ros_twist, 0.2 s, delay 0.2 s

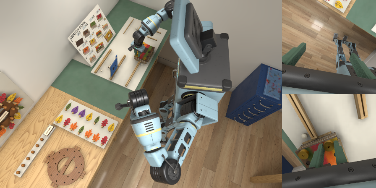R 379 -354 866, 0 0 -100, 91 -42 0, 25. L 282 320 1230, 0 0 -100, 0 -100 0, 110. Base. Camera 260 647 2120, 2 -46 -89, -98 -16 6

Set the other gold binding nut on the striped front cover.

right_twist: {linear: {x: -0.002, y: 0.000, z: 0.000}, angular: {x: 0.00, y: 0.00, z: -0.02}}
right_gripper: {position: 0.035}
left_twist: {linear: {x: 0.000, y: 0.000, z: 0.000}, angular: {x: 0.00, y: 0.00, z: 0.00}}
left_gripper: {position: 0.110}
cmd_vel: {linear: {x: 0.000, y: 0.000}, angular: {z: 0.00}}
